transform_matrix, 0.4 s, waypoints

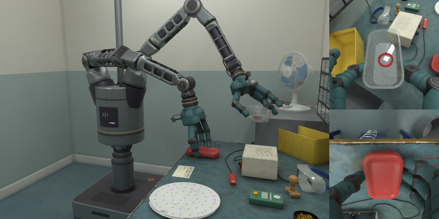R 378 696 796, -1 20 -98, -100 0 1, 93, tips 0 -63 232, 37 57 234, 0 57 235, -37 57 235. L 201 957 979, 60 41 -69, 46 -88 -12, 71, tips 0 51 232, 37 -124 233, 0 -48 234, -37 -125 232. Camera 1697 1012 1257, -92 -35 -18, -36 93 -1
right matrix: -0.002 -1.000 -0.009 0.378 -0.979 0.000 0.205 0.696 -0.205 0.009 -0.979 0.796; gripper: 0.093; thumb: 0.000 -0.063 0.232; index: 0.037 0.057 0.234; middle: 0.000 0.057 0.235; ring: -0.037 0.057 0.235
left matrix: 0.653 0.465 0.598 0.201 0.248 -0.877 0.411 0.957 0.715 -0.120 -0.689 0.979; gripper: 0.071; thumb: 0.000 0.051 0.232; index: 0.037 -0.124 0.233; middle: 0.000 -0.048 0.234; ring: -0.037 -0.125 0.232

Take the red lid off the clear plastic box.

right matrix: 0.000 -1.000 -0.002 0.377 -0.978 0.000 0.210 0.696 -0.210 0.002 -0.978 0.793; gripper: 0.100; thumb: 0.000 -0.068 0.232; index: 0.037 0.064 0.235; middle: 0.000 0.063 0.235; ring: -0.037 0.063 0.235
left matrix: 0.599 0.691 0.405 0.188 0.446 -0.707 0.549 0.977 0.665 -0.148 -0.732 0.996; gripper: 0.055; thumb: 0.000 0.026 0.225; middle: 0.000 -0.008 0.222
